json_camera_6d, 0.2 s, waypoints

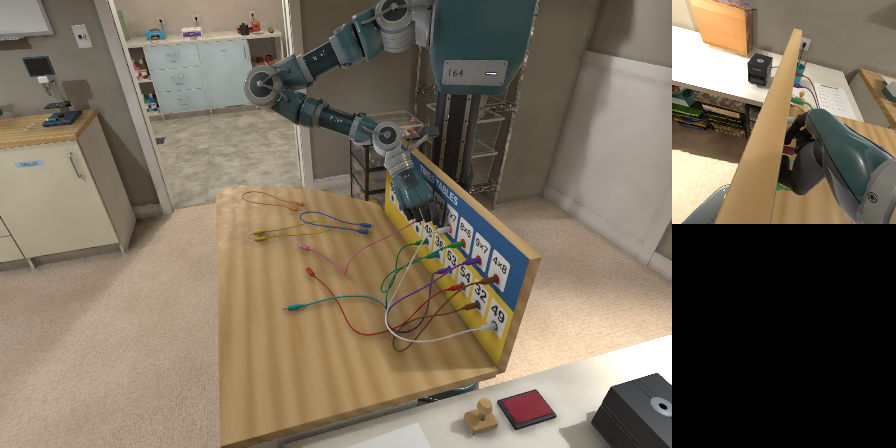R 232 -9 938, 44 73 52, 11 53 -84, 8, tips 14 30 106, 19 62 107, 6 45 64, -10 42 57, -22 41 52. Base. Camera 689, -4 -84 -55
{"arm": {"position": [0.232, -0.009, 0.938], "rotation": [0.891, -0.426, -0.155, 0.108, 0.532, -0.840], "gripper": 0.008, "thumb": [0.014, 0.030, 0.106], "index": [0.019, 0.062, 0.107], "middle": [0.006, 0.045, 0.064], "ring": [-0.010, 0.042, 0.057], "little": [-0.022, 0.041, 0.052]}, "base": [0.000, 0.000, 0.000]}

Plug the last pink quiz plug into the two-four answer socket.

{"arm": {"position": [0.232, -0.009, 0.939], "rotation": [0.892, -0.425, -0.155, 0.108, 0.532, -0.840], "gripper": 0.013, "thumb": [0.017, 0.027, 0.106], "index": [0.018, 0.067, 0.107], "middle": [0.006, 0.043, 0.071], "ring": [-0.010, 0.042, 0.062], "little": [-0.021, 0.039, 0.057]}, "base": [0.000, 0.000, 0.000]}
